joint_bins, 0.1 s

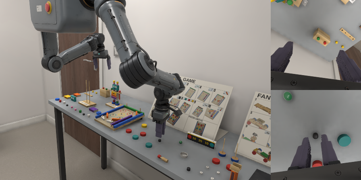R joints -16 41 -9 98 -66 -50 -22, 273 -371 46, 0 0 -100, -96 -26 0, 25. L joints -3 4 4 120 4 -104 19, 434 302 251, 22 7 -97, -43 90 -4, 94. Torso joints 617. Base. Camera -486 -938 536, 68 67 -28, 71 -71 3

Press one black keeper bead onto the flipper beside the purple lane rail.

129 127 126 124 133 129 123 68 128 128 128 128 128 128 128 255 128 128 128 128
